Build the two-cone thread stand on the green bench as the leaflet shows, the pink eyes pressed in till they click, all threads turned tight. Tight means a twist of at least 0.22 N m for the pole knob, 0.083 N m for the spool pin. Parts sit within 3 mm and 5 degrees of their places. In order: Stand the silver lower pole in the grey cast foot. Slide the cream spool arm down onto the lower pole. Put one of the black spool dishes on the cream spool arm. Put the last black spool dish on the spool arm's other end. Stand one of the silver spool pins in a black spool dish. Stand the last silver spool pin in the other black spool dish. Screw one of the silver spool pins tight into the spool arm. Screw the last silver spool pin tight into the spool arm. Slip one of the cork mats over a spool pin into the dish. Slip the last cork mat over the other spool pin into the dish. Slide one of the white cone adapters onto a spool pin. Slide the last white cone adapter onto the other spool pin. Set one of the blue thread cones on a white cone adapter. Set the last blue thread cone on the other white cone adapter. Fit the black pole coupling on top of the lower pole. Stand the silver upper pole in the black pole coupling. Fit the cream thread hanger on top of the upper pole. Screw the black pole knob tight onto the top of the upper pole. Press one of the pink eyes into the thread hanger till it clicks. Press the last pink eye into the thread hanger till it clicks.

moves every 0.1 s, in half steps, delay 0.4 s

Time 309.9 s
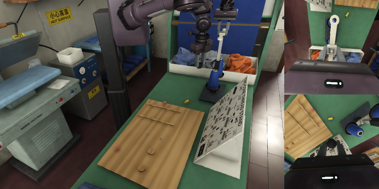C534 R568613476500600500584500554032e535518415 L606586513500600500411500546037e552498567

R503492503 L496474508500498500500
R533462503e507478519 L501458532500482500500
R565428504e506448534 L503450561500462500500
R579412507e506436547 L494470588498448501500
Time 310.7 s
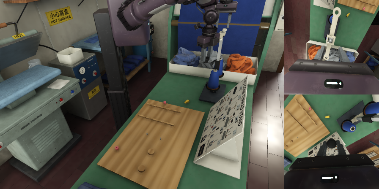C534 R578602475500600501584500553032e535512418 L607577521500600500404500529046e550495572

R565436566e525464610 L432548576500476500500
R550454590499498498500 L430550577500476500500
R536470604 L434550575501478502500
R524482594 L443544566501482502500
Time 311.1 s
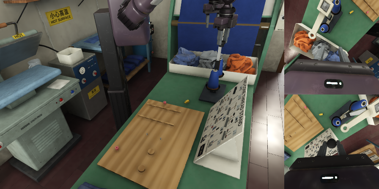C534 R596584479499600500585500553032e536499432 L598584543500600499400500495046e548496595

R515488569 L457534550500486500500
R508494540e505502554 L470518528500490500500
R504496518e499498537 L483508511503494501500
R499496504 L491502499
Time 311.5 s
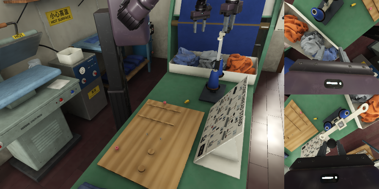C534 R606575496500600500584500554032e542494455 L585593558500600499402500480046e542501616

R498500501
hold
hold
hold
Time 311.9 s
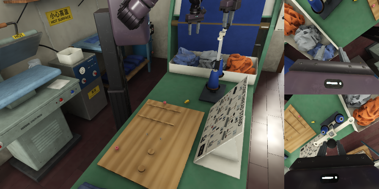C534 R609573508500600500584500554032e543494466 L579599566500600499404500472046e538505624

R496498499
hold
hold
R495498493 L498498494
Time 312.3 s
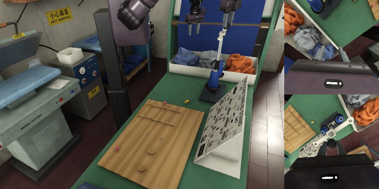C534 R609574509500600500584500554032e543494467 L579599566500600500404500472046e538505624

R495498491 L497498492
L497498492
hold
hold
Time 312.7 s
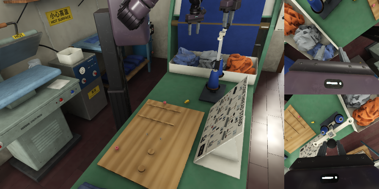C534 R609573509500600500584500554032e543494467 L579599566500600500404500472046e538505624

R489500510
R482502520
R483508517
R488512509
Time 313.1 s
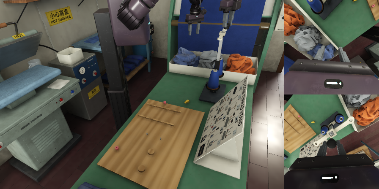C534 R609573508500600500584500554032e543494467 L579599565500600500404500472046e539505623

R494514502
R497512497
R497514497
R495516498
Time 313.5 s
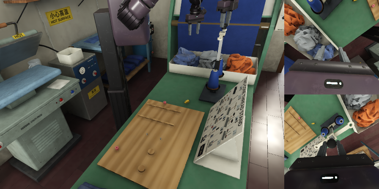C534 R606575512500600500584500554032e543494467 L579599565500600500404500472046e539505623

R494516496
hold
hold
R498508494
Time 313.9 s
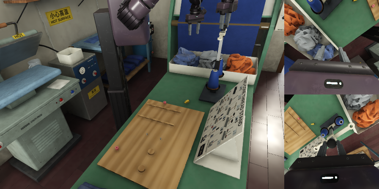C534 R606576512500600501584499554032e543495467 L578599565500600500404500472046e539505623

R498500494
R497496497
R495494498
R493492498
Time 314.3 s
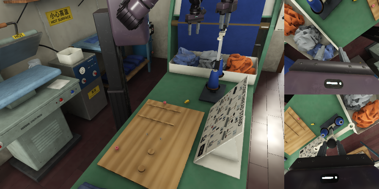C534 R606576512501600501584499554032e543495466 L578599565500600500404500472046e539505623

hold
hold
hold
hold
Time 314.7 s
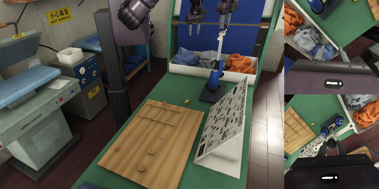C534 R606576512500600500584500554032e543494467 L579599565499600500404499472046e539505623

hold
R497498499
R498500501
hold
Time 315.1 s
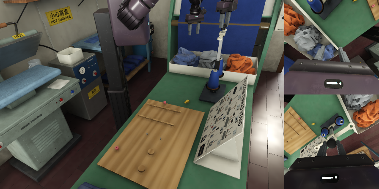C534 R606575512500600500584500554032e543494467 L579599565500600500404500472046e539505623

hold
hold
R495500498
R496502499
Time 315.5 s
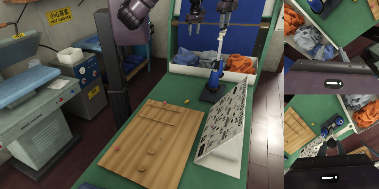C534 R607575512500600500584500554032e543494468 L579599565500600500404500472046e539505623

hold
hold
R497500497
hold
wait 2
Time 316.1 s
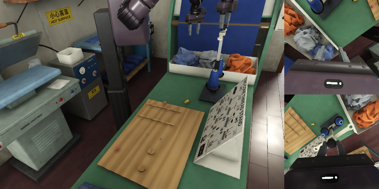C534 R606576513500600500584500554032e543494468 L579599565500600500404500472046e539505623

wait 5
R495500498
R494500496
R496502495
R497504497
R497510497
R497512497
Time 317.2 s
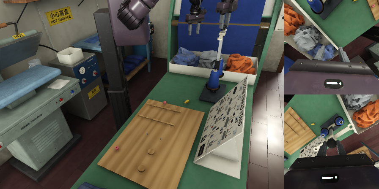C534 R606576513500600500584500554032e543495468 L579599565500600500404500472046e539505623

R497508497
hold
hold
hold
